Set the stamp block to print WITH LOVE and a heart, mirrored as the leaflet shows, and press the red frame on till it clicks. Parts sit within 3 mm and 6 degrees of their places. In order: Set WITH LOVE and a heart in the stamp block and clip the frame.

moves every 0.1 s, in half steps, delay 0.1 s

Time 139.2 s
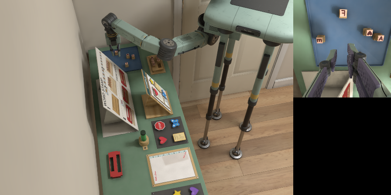C551 R430852623502600501599498517021e508805580

R434534504
R459534501
R482530501
R494520501
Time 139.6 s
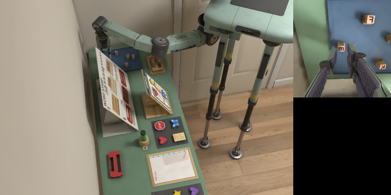C551 R421858623501600500599499516021e502809586

hold
hold
hold
R500508500
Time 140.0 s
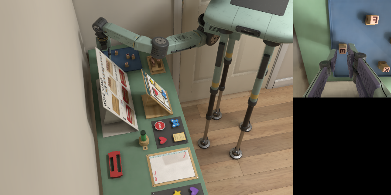C551 R420859623500600500599500516021e502810586

R502518500
R502526500
R500526500
R500522500
